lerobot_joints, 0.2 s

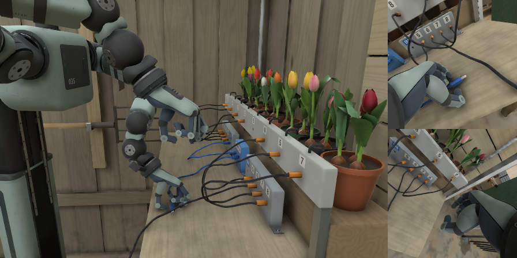R joints 140 62 42 118 53 12 -40, 498 -310 1037, 1 1 -100, 100 0 1, 13, tips 14 22 90, 14 57 92, 6 37 62, -8 33 55. L joints 75 -15 63 77 54 52 22, 445 -156 798, 12 -40 -91, -96 -27 0, 19, tips 14 -17 90, 14 -61 91, 5 -37 62, -8 -34 55. Torso joints 775. Base. Camera 570 -791 1198, -10 96 -26, 99 10 -1
{"right_j1.pos": 140.0, "right_j2.pos": 62.3, "right_j3.pos": 41.5, "right_j4.pos": 118.2, "right_j5.pos": 53.2, "right_j6.pos": 11.6, "right_j7.pos": -40.2, "right_grip.pos": 16, "right_thumb_x.pos": 14.5, "right_thumb_y.pos": 21.6, "right_thumb_z.pos": 90.5, "right_index_x.pos": 14.3, "right_index_y.pos": 57.1, "right_index_z.pos": 91.8, "right_middle_x.pos": 5.5, "right_middle_y.pos": 37.0, "right_middle_z.pos": 62.1, "right_ring_x.pos": -8.4, "right_ring_y.pos": 33.3, "right_ring_z.pos": 55.3, "left_j1.pos": 75.3, "left_j2.pos": -14.8, "left_j3.pos": 62.9, "left_j4.pos": 77.4, "left_j5.pos": 54.2, "left_j6.pos": 51.9, "left_j7.pos": 22.2, "left_grip.pos": 24, "left_thumb_x.pos": 13.9, "left_thumb_y.pos": -17.0, "left_thumb_z.pos": 90.3, "left_index_x.pos": 13.7, "left_index_y.pos": -61.3, "left_index_z.pos": 91.3, "left_middle_x.pos": 5.2, "left_middle_y.pos": -36.5, "left_middle_z.pos": 62.1, "left_ring_x.pos": -8.5, "left_ring_y.pos": -33.8, "left_ring_z.pos": 55.2, "t1.pos": 774.8, "forward.pos": 0.0, "left.pos": 0.0, "turn_left.pos": 0.0}

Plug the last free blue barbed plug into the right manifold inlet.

{"right_j1.pos": 140.0, "right_j2.pos": 62.3, "right_j3.pos": 41.5, "right_j4.pos": 118.2, "right_j5.pos": 53.3, "right_j6.pos": 11.6, "right_j7.pos": -40.2, "right_grip.pos": 17, "right_thumb_x.pos": 15.0, "right_thumb_y.pos": 21.0, "right_thumb_z.pos": 90.8, "right_index_x.pos": 14.6, "right_index_y.pos": 57.7, "right_index_z.pos": 91.5, "right_middle_x.pos": 5.6, "right_middle_y.pos": 37.1, "right_middle_z.pos": 62.2, "right_ring_x.pos": -8.4, "right_ring_y.pos": 33.3, "right_ring_z.pos": 55.4, "left_j1.pos": 75.4, "left_j2.pos": -14.5, "left_j3.pos": 62.8, "left_j4.pos": 77.9, "left_j5.pos": 54.2, "left_j6.pos": 52.0, "left_j7.pos": 22.4, "left_grip.pos": 26, "left_thumb_x.pos": 13.1, "left_thumb_y.pos": -15.8, "left_thumb_z.pos": 90.5, "left_index_x.pos": 13.2, "left_index_y.pos": -62.4, "left_index_z.pos": 91.6, "left_middle_x.pos": 5.2, "left_middle_y.pos": -36.6, "left_middle_z.pos": 62.6, "left_ring_x.pos": -8.6, "left_ring_y.pos": -33.9, "left_ring_z.pos": 55.6, "t1.pos": 774.7, "forward.pos": 0.0, "left.pos": 0.1, "turn_left.pos": 0.0}
